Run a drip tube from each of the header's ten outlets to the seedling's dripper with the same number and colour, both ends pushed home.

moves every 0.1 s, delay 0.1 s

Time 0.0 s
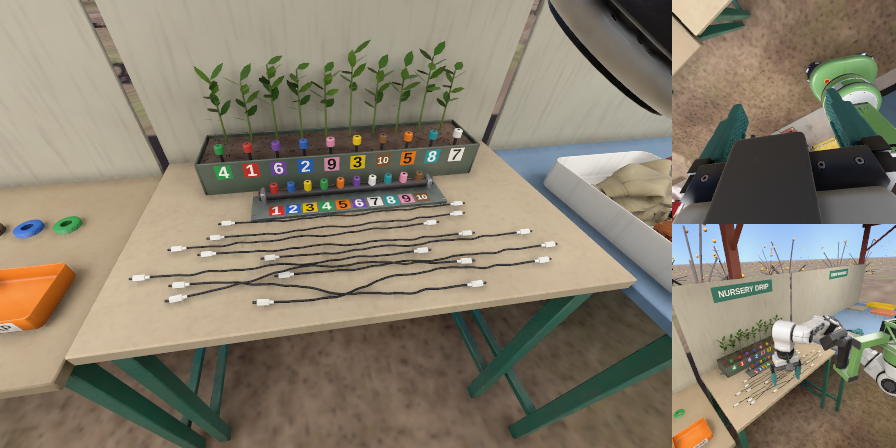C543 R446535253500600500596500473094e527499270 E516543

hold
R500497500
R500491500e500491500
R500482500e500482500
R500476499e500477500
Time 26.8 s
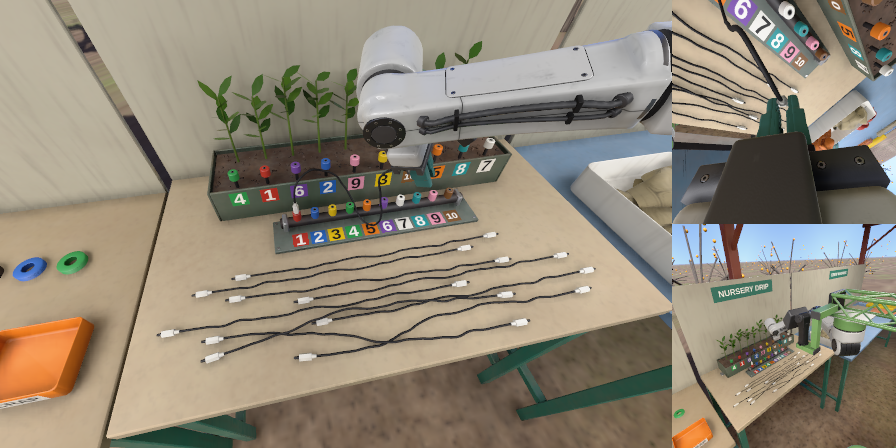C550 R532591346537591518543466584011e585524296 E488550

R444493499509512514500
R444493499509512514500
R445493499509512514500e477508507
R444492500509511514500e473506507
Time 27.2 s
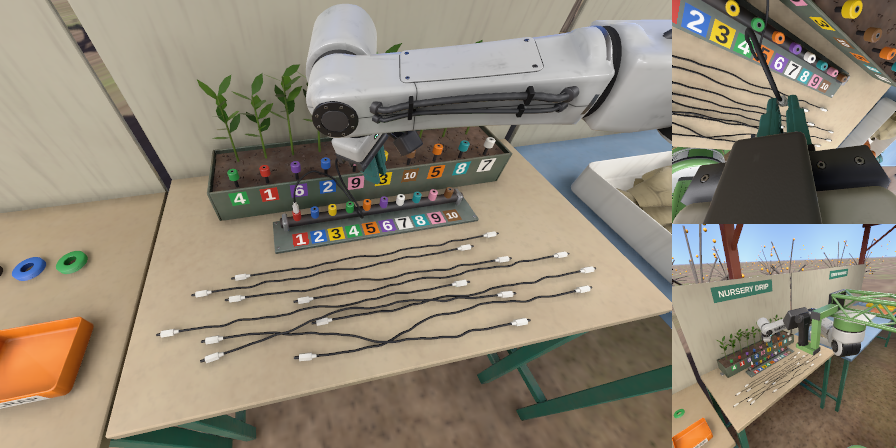C550 R508588346523594525564466569011e575528299 E488550

R444493500509511515500e473506506
R444493499509512515500e473506505
R444491500509512514500
R444491500509511514500
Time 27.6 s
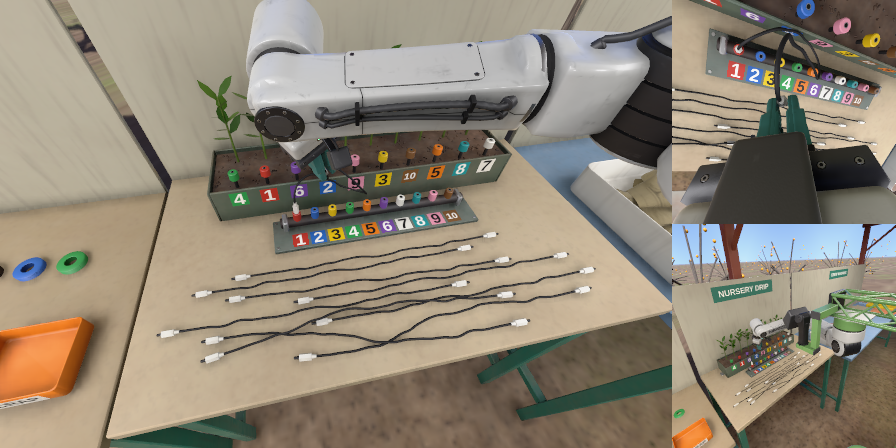C550 R485584346508594534581473553011e562530301 E488550

R448494503508511514500
R455498508508511514500
R464506517508511513500
R475514526508510512500
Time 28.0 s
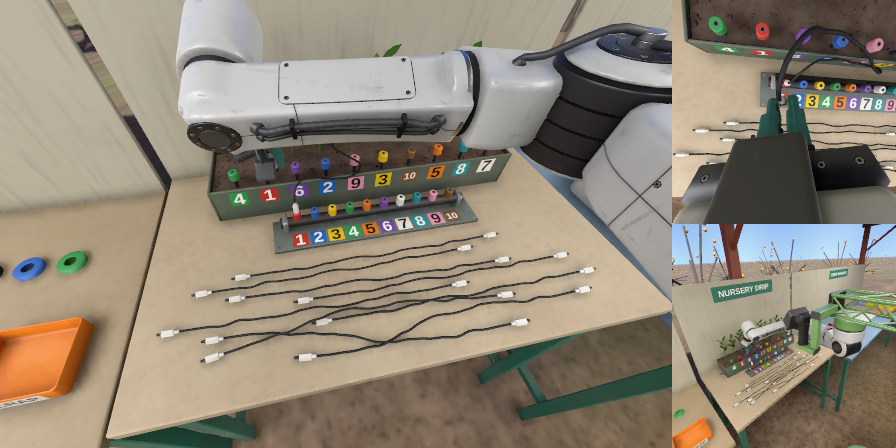C550 R467583348498590543591484538011e550536302 E488550

R485521533508509511500
R490524537507508510500
R493523535506507508500
R495520529505505507500
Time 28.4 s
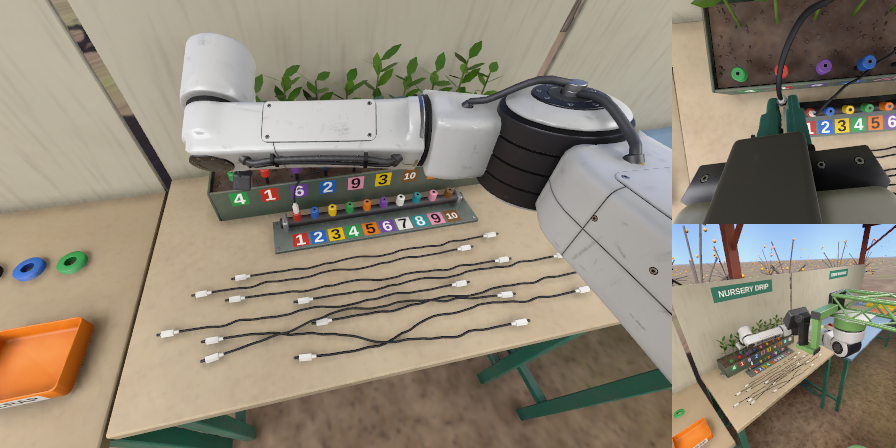C550 R460593363491584553597496523011e545546301 E488550

R497516522503503505500
R498511514502502502500e493504499
R499506508
R500501503501500500500
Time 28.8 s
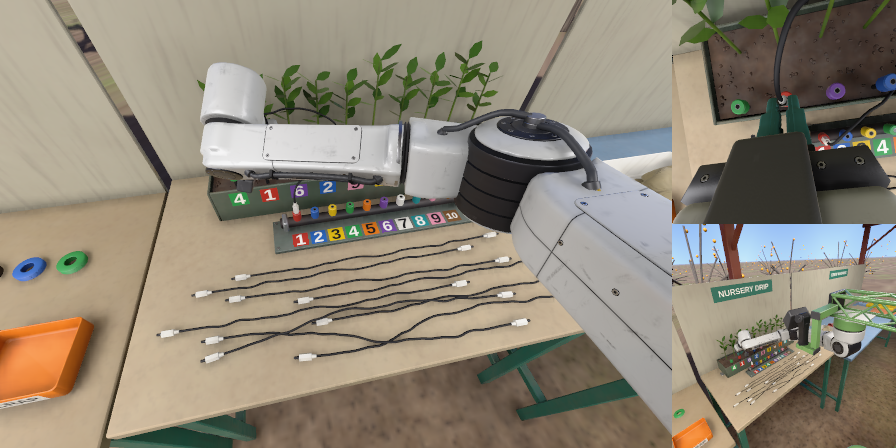C550 R458598370489582556598500520011e542548300 E488550

R501500501
hold
hold
R500502499501500501500
